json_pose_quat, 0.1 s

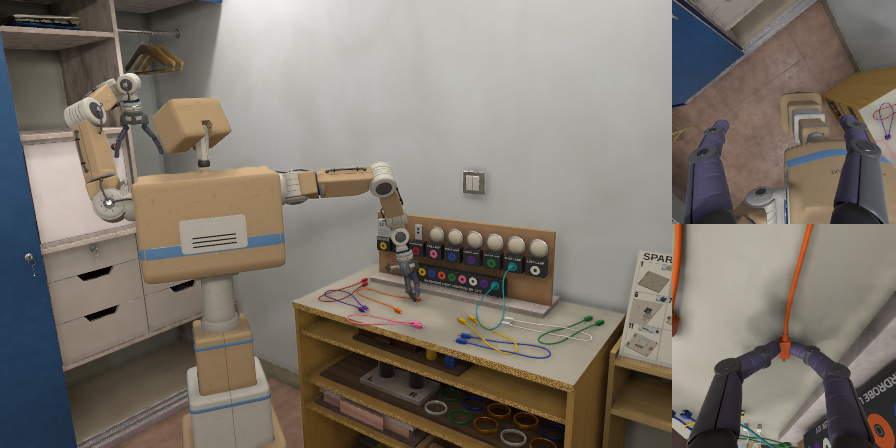R 2 -707 16, -17 -17 -97, 70 -71 0, 7, tips 0 -11 145, 0 12 146. L 333 197 588, 15 -1 -99, 0 -100 1, 126, tips 0 75 146, 0 -74 147. Base. Camera -1657 93 741, 93 -28 -23, -30 -95 -5
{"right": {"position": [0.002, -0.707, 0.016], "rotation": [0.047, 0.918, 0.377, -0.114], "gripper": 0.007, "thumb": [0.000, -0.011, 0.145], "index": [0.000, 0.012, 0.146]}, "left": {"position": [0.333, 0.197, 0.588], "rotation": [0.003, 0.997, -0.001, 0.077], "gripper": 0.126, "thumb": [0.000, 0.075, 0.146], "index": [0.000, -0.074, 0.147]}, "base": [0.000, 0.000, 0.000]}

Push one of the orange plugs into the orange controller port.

{"right": {"position": [0.001, -0.707, 0.016], "gripper": 0.000, "thumb": [0.000, 0.000, 0.141], "index": [0.000, -0.006, 0.138]}}
